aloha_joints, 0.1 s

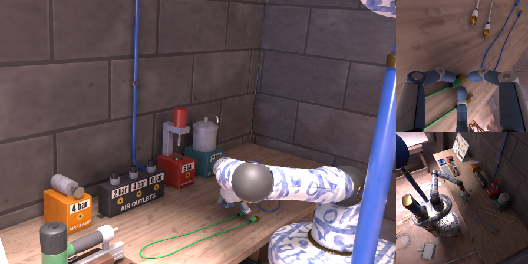R joints -77 78 -80 128 57 42 107, 430 -59 37, 12 -64 -76, -79 -52 31, 27, tips 0 -21 132, 18 11 133, -18 11 133. Torso joints 535. Base. Camera -313 1124 693, 60 -75 -28, -77 -64 6
[-1.346, 1.353, -1.398, 2.235, 0.998, 0.733, 1.872, 0.19, 0.000, -0.021, 0.132, 0.018, 0.011, 0.133, -0.018, 0.011, 0.133, 0.535, 0.000, 0.000, 0.000]

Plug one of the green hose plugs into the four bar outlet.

[-1.349, 1.378, -1.392, 2.236, 0.989, 0.768, 1.924, 0.19, 0.000, -0.021, 0.132, 0.019, 0.011, 0.133, -0.019, 0.011, 0.133, 0.535, 0.000, 0.000, 0.000]
